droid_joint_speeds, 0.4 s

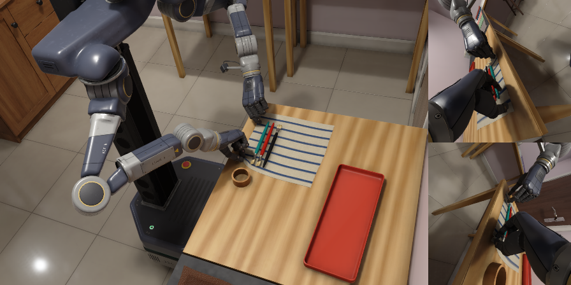R joints 73 65 -118 123 46 -36 -30, 383 -102 14, 47 -1 -88, 10 99 4, 0, tips 15 39 123, 17 54 124, 7 45 63, -10 43 56, -22 42 51. L joints 66 64 -111 119 58 -40 -35, 387 79 21, 40 -3 -92, -5 100 -5, 19, tips 15 -22 124, 15 -70 125, 6 -44 75, -10 -41 66, -21 -39 60. Torso joints 505. Base. Camera 781 -857 1027, -37 57 -73, 91 38 -16

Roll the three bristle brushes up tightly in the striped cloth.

[0.00, 0.00, 0.00, 0.00, 0.00, 0.00, 0.00, 1.00, 0.000, 0.000, 0.000, 0.000, 0.000, 0.000, 0.000, 0.000, 0.000, 0.000, 0.000, 0.000, 0.000, 0.000, 0.000, -0.16, 0.14, 0.15, -0.13, 0.46, -0.14, -0.06, 0.80, -0.001, -0.002, 0.001, 0.000, 0.000, 0.000, 0.000, 0.000, 0.000, 0.000, 0.000, 0.000, 0.000, 0.000, 0.000, 0.000, 0.000, 0.000, 0.000]
